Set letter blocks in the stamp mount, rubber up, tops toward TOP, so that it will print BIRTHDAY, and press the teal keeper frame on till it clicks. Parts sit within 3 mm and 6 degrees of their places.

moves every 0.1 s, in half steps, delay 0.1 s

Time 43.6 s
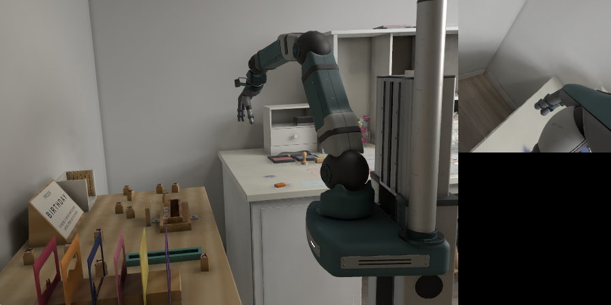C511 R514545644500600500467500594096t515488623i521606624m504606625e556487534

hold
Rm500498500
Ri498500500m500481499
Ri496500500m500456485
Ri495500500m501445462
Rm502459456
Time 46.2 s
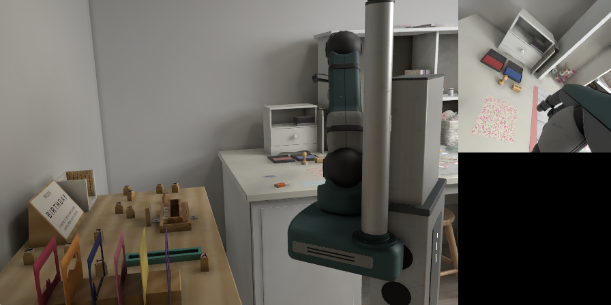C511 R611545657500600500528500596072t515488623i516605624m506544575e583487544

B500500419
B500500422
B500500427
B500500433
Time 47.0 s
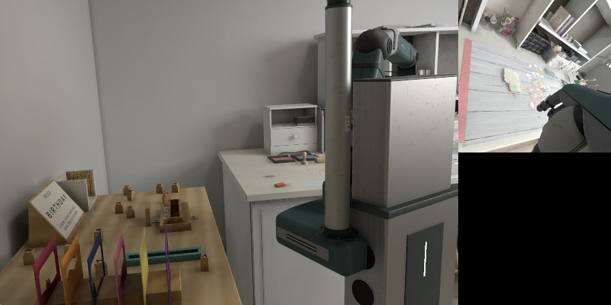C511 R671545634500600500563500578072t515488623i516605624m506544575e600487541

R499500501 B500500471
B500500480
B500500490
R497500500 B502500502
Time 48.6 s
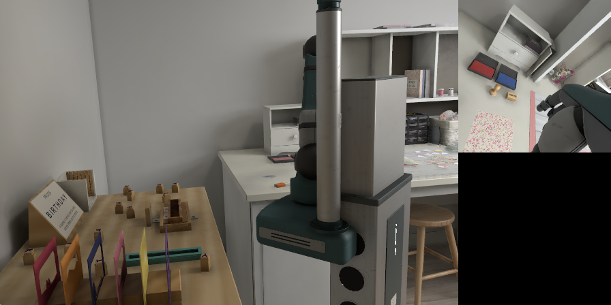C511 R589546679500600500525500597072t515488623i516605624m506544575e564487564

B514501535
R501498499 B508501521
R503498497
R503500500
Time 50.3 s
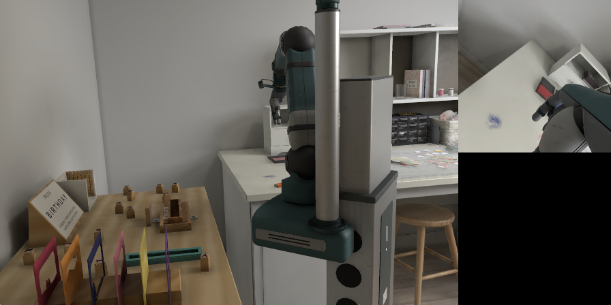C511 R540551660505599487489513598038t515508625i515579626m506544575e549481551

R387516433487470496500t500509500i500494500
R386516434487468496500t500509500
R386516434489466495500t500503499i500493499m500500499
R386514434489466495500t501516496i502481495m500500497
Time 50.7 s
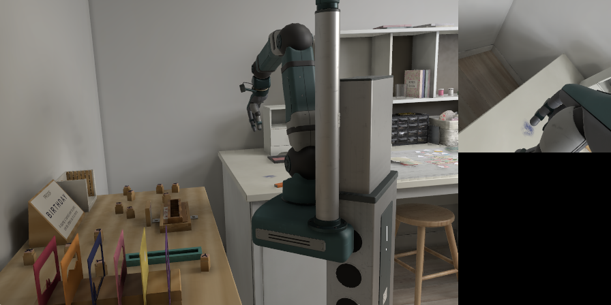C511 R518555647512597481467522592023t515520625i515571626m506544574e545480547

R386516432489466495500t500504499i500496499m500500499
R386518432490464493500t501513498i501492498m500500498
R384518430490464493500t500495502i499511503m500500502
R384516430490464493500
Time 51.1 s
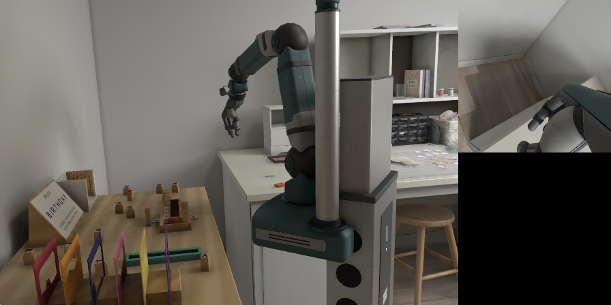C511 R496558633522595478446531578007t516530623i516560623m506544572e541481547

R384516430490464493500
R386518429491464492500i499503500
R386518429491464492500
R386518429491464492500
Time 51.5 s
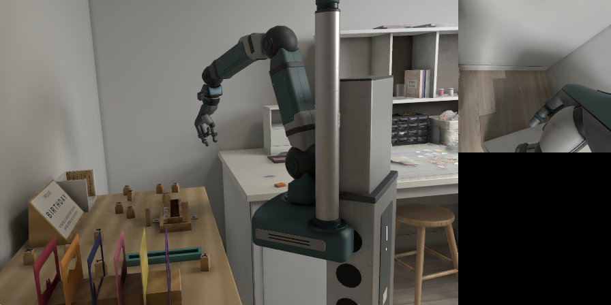C511 R474562619534592479430539559019t516523625i515570626m506544574e532483549

R386520429494466492500
R387520427494466492500
R389520429493468490500
R389520429493468490500
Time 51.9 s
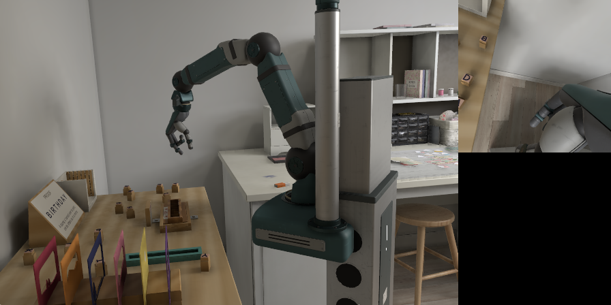C511 R452566605544588484420547538019t516523625i515570625m506544574e519488552

R389522429495468490500
R392524429495470490500
R393526430495472490500
R397528434495474490500
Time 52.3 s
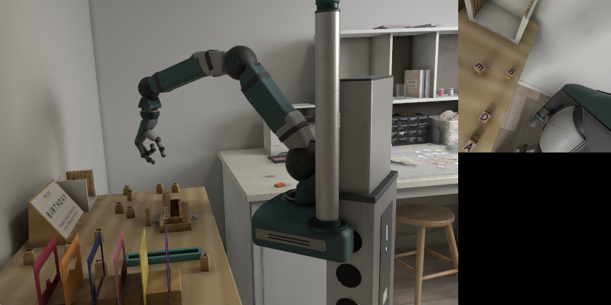C511 R429570591554584491418554517019t516523625i515570625m506544574e501499553

R406530439497476492500
R426532450498482493500
R448530465498488496500
R474518484499494499500
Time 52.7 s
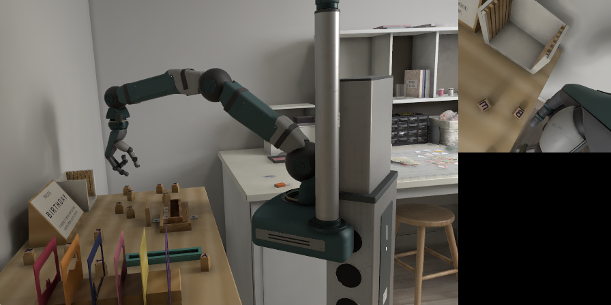C511 R411576580560580498420560503019t516523625i515570625m506544574e486513552

R493506496500498500500
hold
hold
R501518493
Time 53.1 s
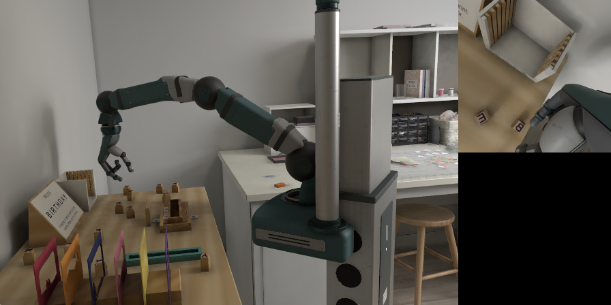C511 R409578578560580499420560501019t516523625i515570625m506544574e485514552

R502536489500498500500
R501548490
R501548496
R501542499
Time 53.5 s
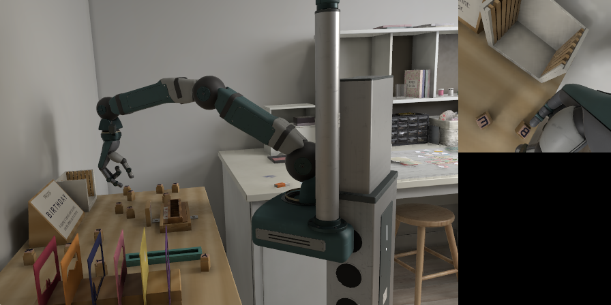C511 R410585577560580500420560500019t516523625i515570625m506544574e484514551

R501530501
R500516500
hold
R503506500i500505501
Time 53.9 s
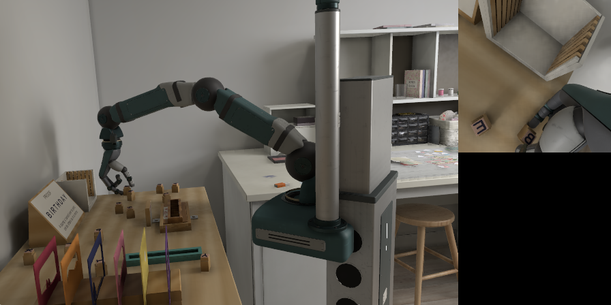C511 R409590577560580500420560501017t516523625i515567625m506544574e484515552

Rt500507500i500499501
hold
Ri500498501
Rt500502499i500501500
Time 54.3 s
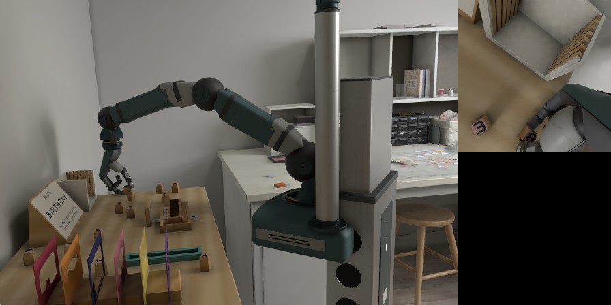C511 R410590577560580500420560501012t516527625i516564625m506544574e484515552

Rt500506498i500498499m500500499
Rt500510497i500494498m500500497
Rt501511497i501492498
R501500501m500500497
R501496501m500500497
R500494500m500500497
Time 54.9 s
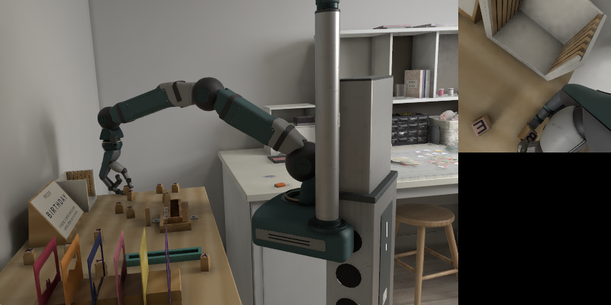C511 R410590577560580500420560500010t515529624i516564625m506544571e484515552

R500494500
R500496500m500500497
R501494501
R500492500
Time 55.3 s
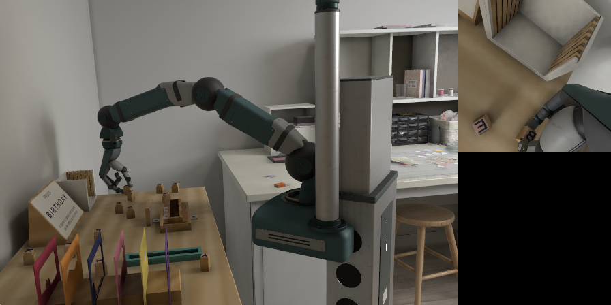C511 R410589577560580500420560500008t516530624i516562624m507544567e484515551

R500492500i501493498m500500497
hold
Rt499504499i500496499m500501498
Rt500505499i501495499m500501499
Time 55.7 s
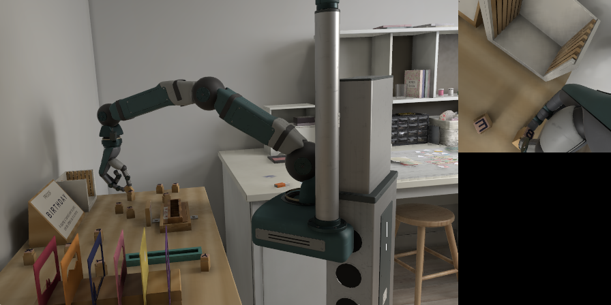C511 R410588577560580500420560500004t516533623i516560624m507544564e484514551

Rt500506499m500501499
R501496499
R512478490502500504500t500505499
R526456475503500508500
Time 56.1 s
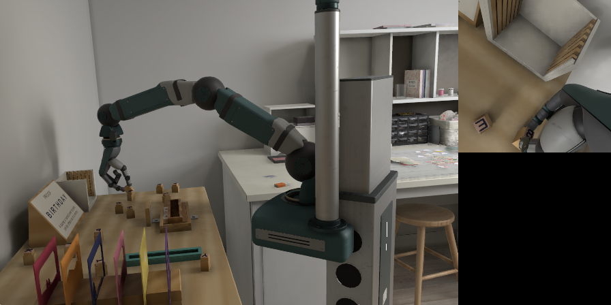C511 R410587576560580500420560500004t516533623i517561624m507545563e486512551

R549446450505498518500t501504500i500495499
R570448431506496525500
R584452419508496529500t501504499
R586458416507496531500t500505499i500495499
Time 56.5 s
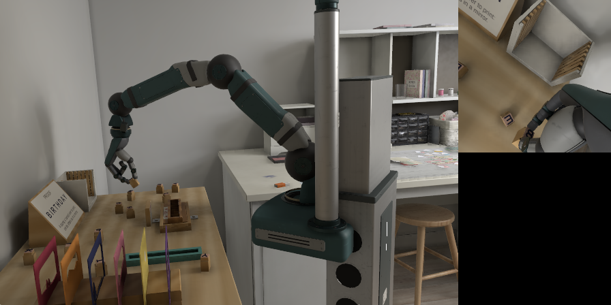C511 R421577565547588505412547501005t516533624i516560625m507545563e507491541

R586466416505494530500
R588468415504492531500
R589472414502490532500
R589478411501488531500t501506498i501494498m500500501
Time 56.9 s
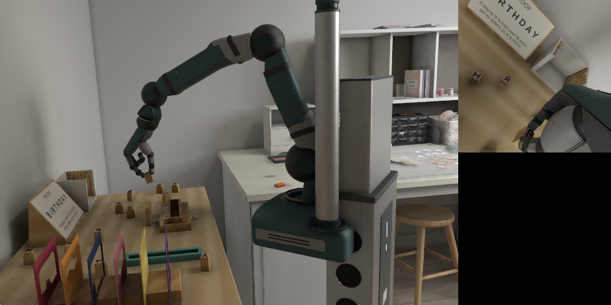C511 R438570548525596510403525498005t515533624i516560625m507545563e538479531

R585486415500488530500
R578494422497488527500t501505499
R559506440498490520500
R538518459498492511500
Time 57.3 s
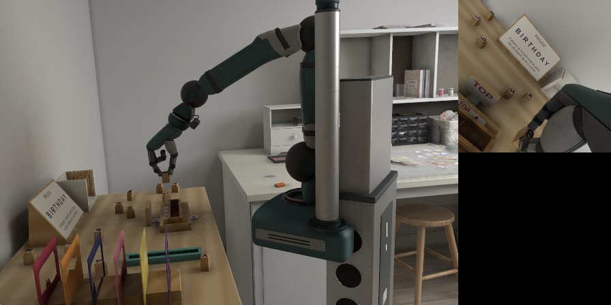C511 R454567532502599512401503490005t516533624i516560625m507545564e564479528

R516524477499496504500
R505524489
R500520497
R499516499
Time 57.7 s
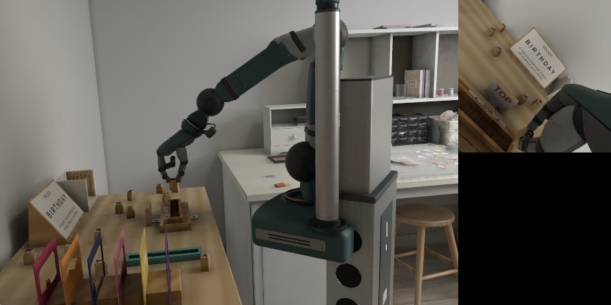C511 R457572528498599511401499487005t516533624i516560625m507545564e565479528

R500512500
R500508500
R500504500
hold
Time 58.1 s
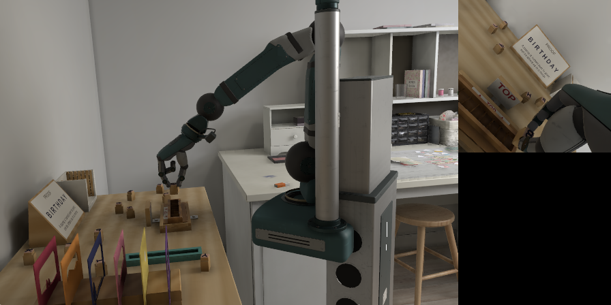C511 R457574528498599511401499487005t516533624i516560625m507545564e564479528

hold
hold
R500510497500500497500
R498518496500498494500
R497520497
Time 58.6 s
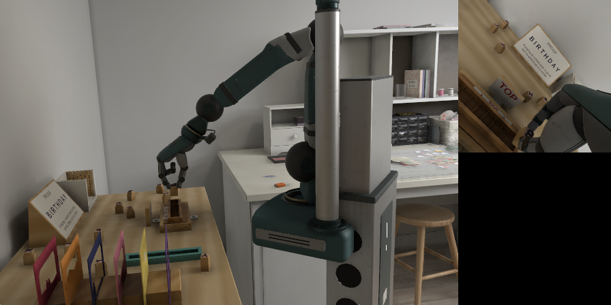C511 R457576527500599511401502486005t516533624i516560625m507545564e561479528

R500516500
R501514501
R500514500
R500512500
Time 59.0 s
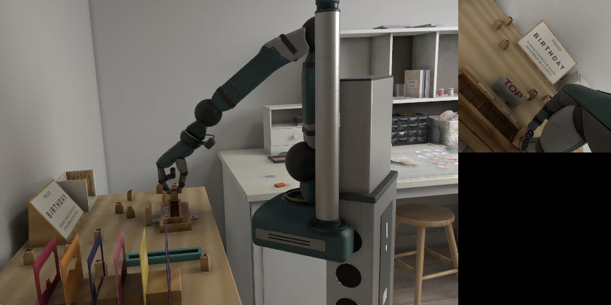C511 R457579527500599511401502486005t516533624i516560625m507545564e559478528

R500510500
R501508501
R501508501
hold
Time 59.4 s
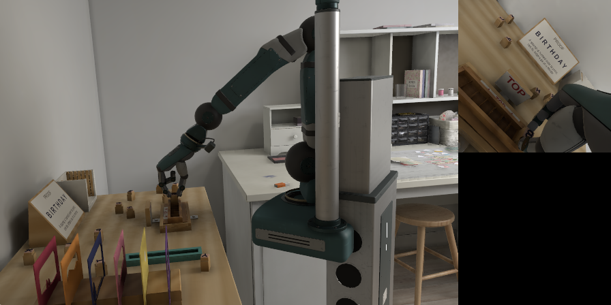C511 R457581527500599511401502486004t516533624i516560625m507545564e558478528

R500502500
hold
hold
Rt500504499i501495499
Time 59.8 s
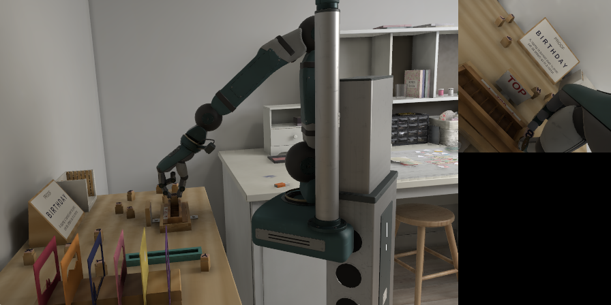C511 R457582527500599511401502486004t516533624i516560625m507545564e557478528

Rt500501500i500498500
Rt500499500i500501500
Rt500497500i500503500
Rt500495500i500505500
Rt500493500i500507500m500500502
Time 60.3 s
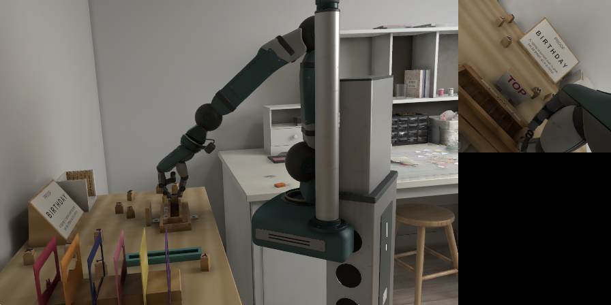C511 R457582527500599511401502486008t516531625i516562625m507545564e558478528

Rt500495500i500504500m500497505
Rm500500506
R500494500i499501500m500500506
R500472500m500500503
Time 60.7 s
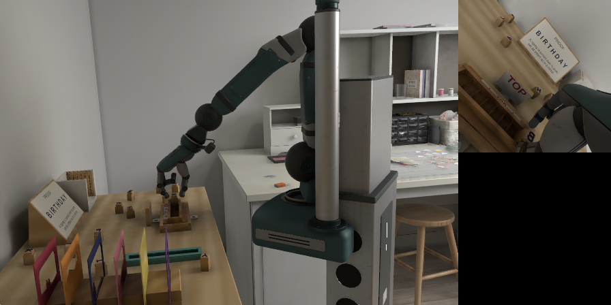C511 R457582527500599511401502486015t516525625i516567625m507544569e558478528

R503450491501496499500m499500502
R511442459504482493500m499500502
R521448421508466486500t500498500i500502500m500500502
R529458399509454481500m500500502
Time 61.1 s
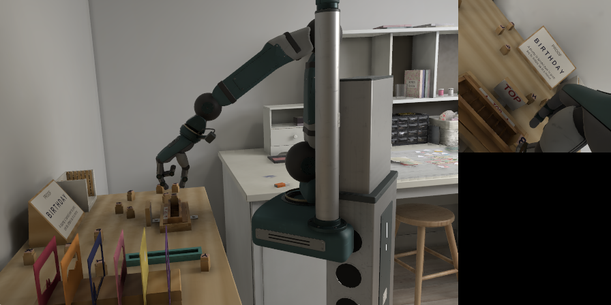C511 R459572522503599513403506478016t516525625i515569625m506544572e564479530

R534468387509450481500i500502500
R534476381511448483500
R536482377512448481500
R537486376512448481500
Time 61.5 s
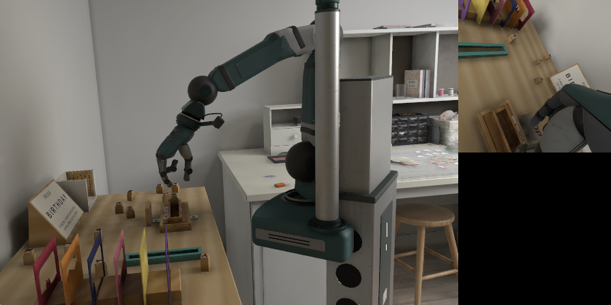C511 R465565501508597524418520446019t515523625i515571625m506544574e560479532

R540490376514448483500
R541494374514448485500
R541500374514448485500
R541506374516450485500
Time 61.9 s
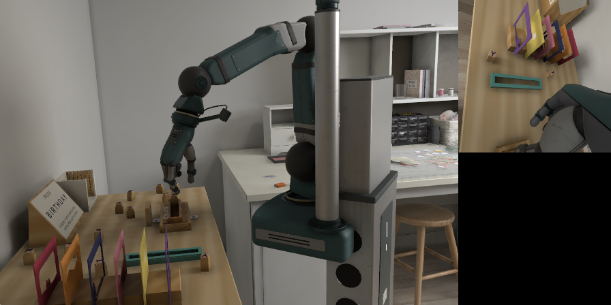C511 R472563477508593537447535423019t515523625i515571625m506544574e549478527

R543514375516452485500
R543524378515454487500
R543534384515458490500
R538552398514464491500
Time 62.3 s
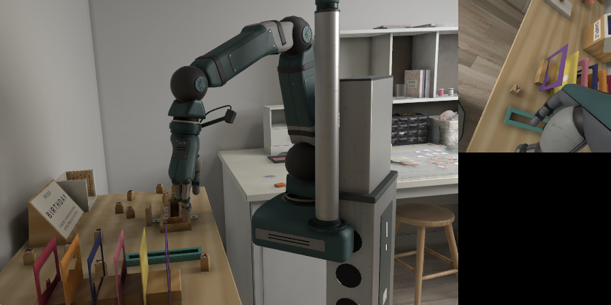C511 R479566453502587549479549415019t515523625i515571625m506544574e536481513

R531566417511470494500
R519566447507482496500
R510556474503492497500
R505534491
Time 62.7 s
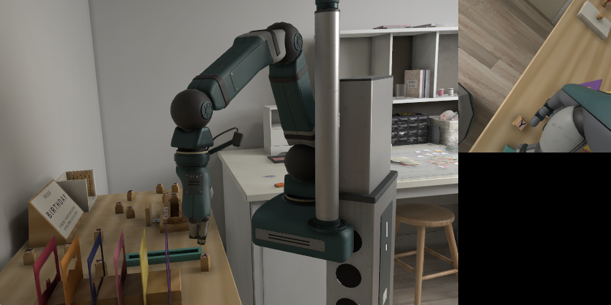C511 R484578439497583556497556417019t515523625i515571625m506544574e530486500

R503514497
hold
hold
R500522500500496500500
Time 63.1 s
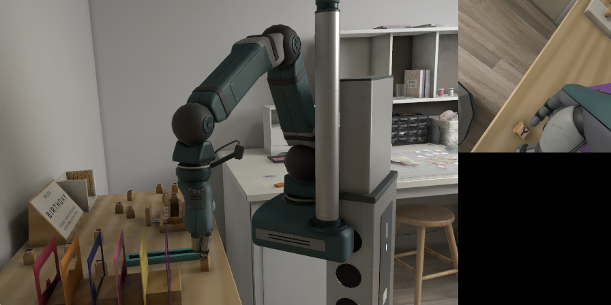C511 R484581438497583556497556417019t515523625i515571625m506544574e530486499

R500542500500494500500
R500546500
R501534501
R501518501
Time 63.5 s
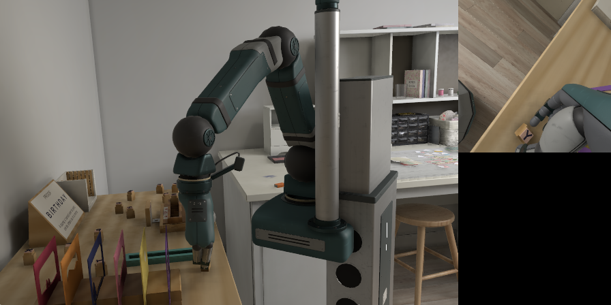C511 R484588438495583556500556417019t515523625i515571625m506544574e528487497

R500506500
hold
Rt500506500i500498501
hold
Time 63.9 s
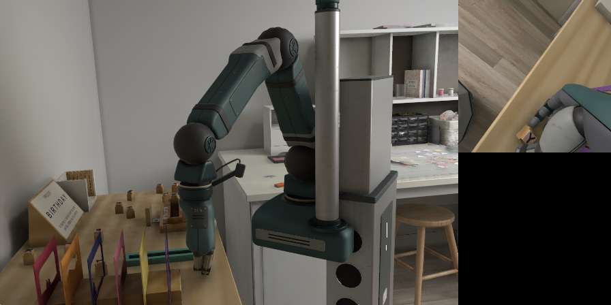C511 R484590438495583556500556417017t515524625i515569625m506544574e528488496

Rt500506500i500497501
Rt500505500i500495500
Rt499500500i500499500
Rt500504499i500496499
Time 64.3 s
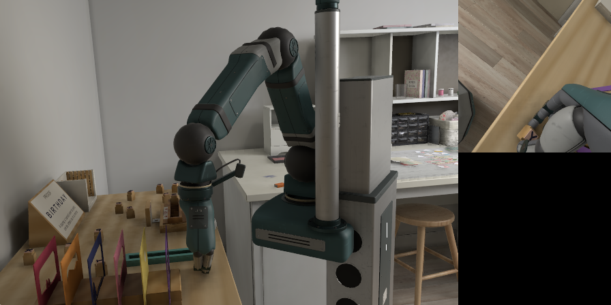C511 R484590438495583556500556417011t515529625i515566626m506544574e528488496

Rt501508497i501492497m500500497
Rt501511497i501490497
Rm500500497
R500498500t501511497m500500497
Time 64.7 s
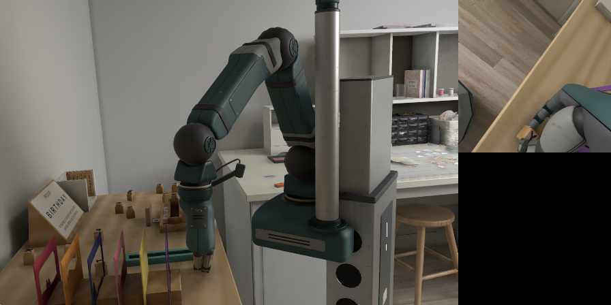C511 R484590438495583556500556417009t515530624i515563625m506544571e528488496

R500496500m500500497
R500494500m500500497
R500494500
R500494500m500500497
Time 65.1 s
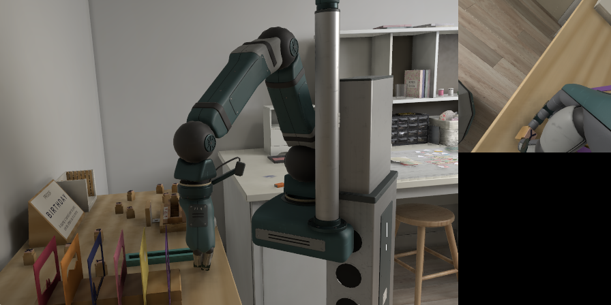C511 R484589438495583556500556417007t516532624i515563625m506544568e528487497

R500494503
R500492503
R500492500t500508498i501492498m500500497
hold
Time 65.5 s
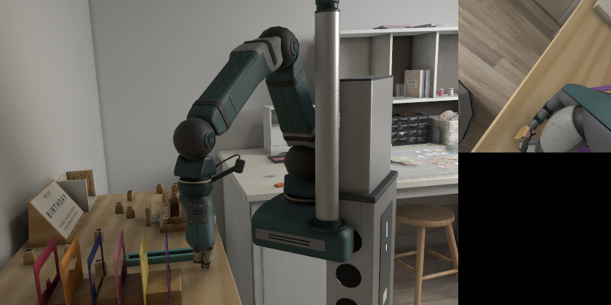C511 R484587438495583556500556417006t516532624i515563625m506544565e528487497

hold
hold
R512494519499502501500t501507498i501493498m500501499
R521486545496508502500t501506498i501494498
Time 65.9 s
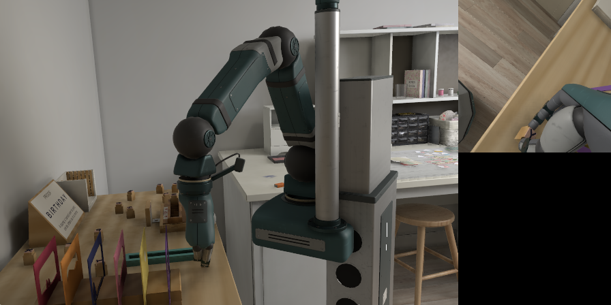C511 R485587439496583555499555417006t515532624i515563625m506544563e529486499

R514476576494526503500t501505499m500501500
R496470598490546505500i501495499
R475466608487560505500t500505499
R461460609486568506500
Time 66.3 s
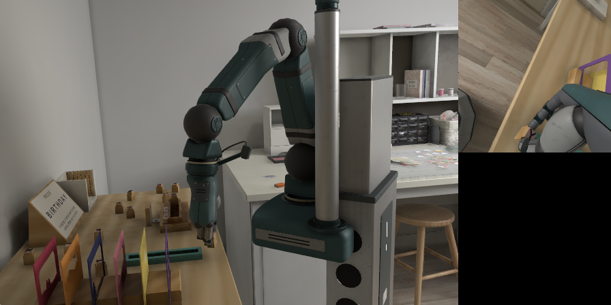C511 R485581457508587549473549417007t516532624i515563625m506545563e538480515

R448460605483574506500t500504499m500500501
R440460605482578508500
R433460607482580508500
R430462604482580508500
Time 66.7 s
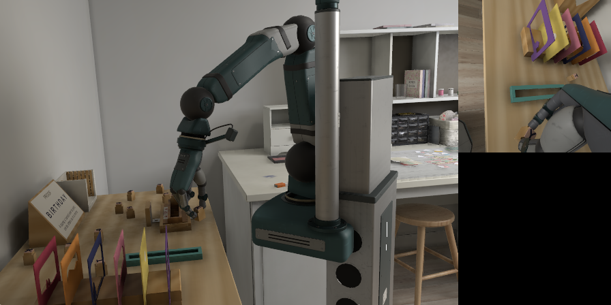C511 R475573478525593527429537440007t515532624i516563625m506545563e548478527

R430470599483574509500
R434478591483568509500
R447494574488552507500
R463510551492534506500
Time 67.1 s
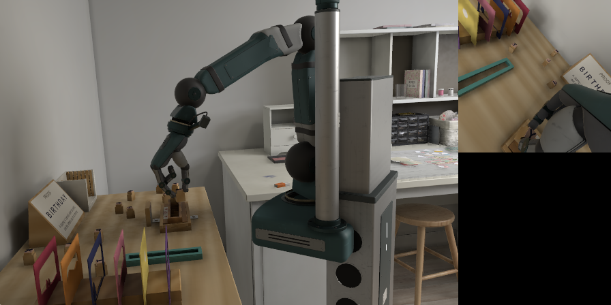C511 R463569494527596503407527477007t515532624i516563625m506545563e553478529

R480520530496516504500
R492522514
R497518506
R497516503
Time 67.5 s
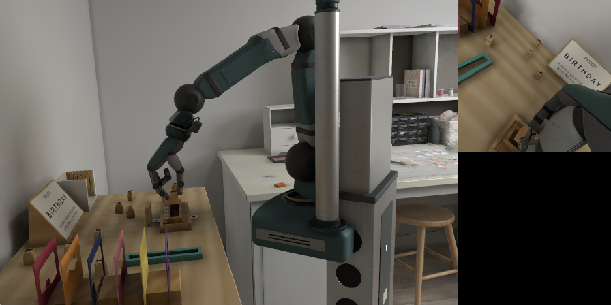C511 R461573497526597499405525483007t515532624i516563625m506545563e551478529

R499512501
R499508501
hold
hold
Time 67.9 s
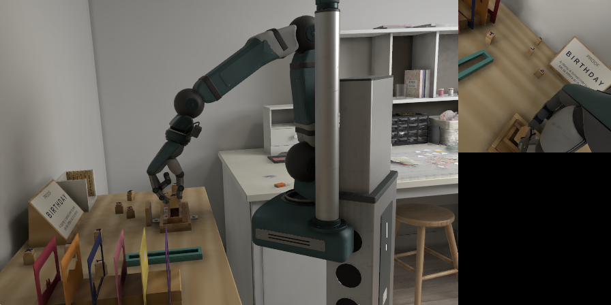C511 R461575497525597499405525483007t515532624i516563625m506545563e550478528

hold
R501510501
R501520501
R501524501
R500520500499500501500
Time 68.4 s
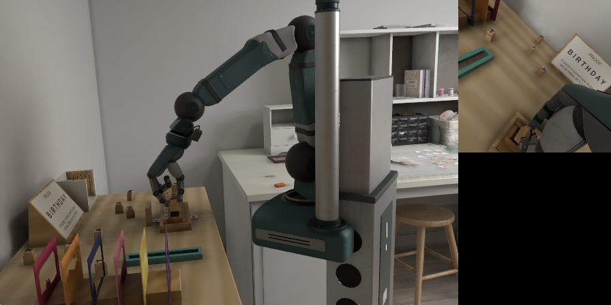C511 R461578497525597499405525483007t515532624i516563625m506545563e549478528

R500516500
R500514500
R500512500
R501512499
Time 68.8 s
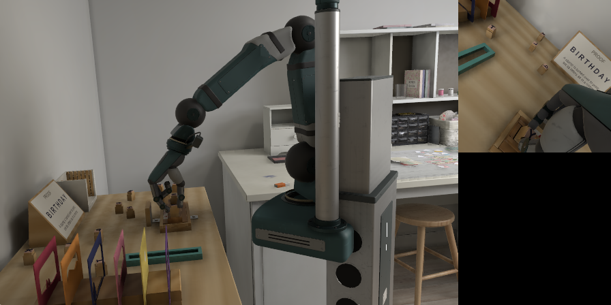C511 R461581497525597499404524483007t515532624i516563625m506545563e547478528

R501510499
R500506500
hold
hold
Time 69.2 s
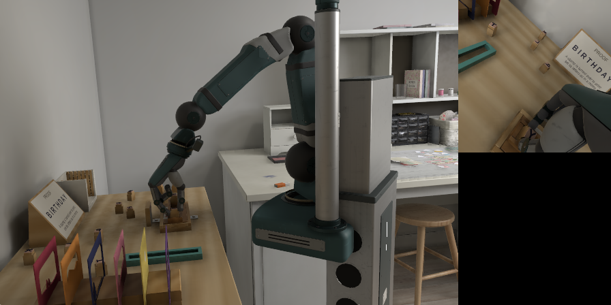C511 R461583497525597499404524483007t515532624i516563625m506545563e547478527

R500500500t500503499i500496499
Rt500501500i500499500
Rt500499500i500501500
Rt500497500i500503500
Rt500497500i500504500
